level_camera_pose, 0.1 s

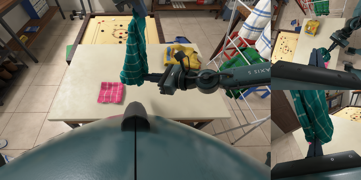R 48 375 324, -80 40 44, 48 0 88, 2. L 18 146 354, 42 81 40, 4 42 -91, 2. Base. Head 0 55. Camera 1353, 0 82 57, 100 0 0
R512594331420540544548500588002 L505537338542581540504542409002 B500500500 E500500

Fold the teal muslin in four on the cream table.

R512594331420541544548500588000 L505537338542581540504542409000
